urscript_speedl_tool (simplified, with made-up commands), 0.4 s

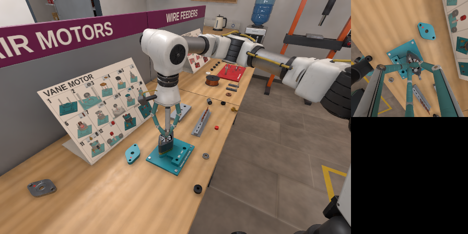R -19 405 430, -2 100 3, -9 -3 99, 0, tips 0 -5 199, 6 4 199, -5 3 199. Base. Camera 1377, 2 61 79, 100 -4 0

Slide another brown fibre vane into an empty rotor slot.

speedl(in_tool([-0.001, 0.001, 0.007, 0.00, 0.00, 0.00]), a=5)
rq_move(255)
set_thumb([0.000, 0.000, 0.000])
set_index([0.000, 0.000, 0.000])
set_middle([0.000, 0.000, 0.000])
set_base([0.000, 0.000, 0.000])
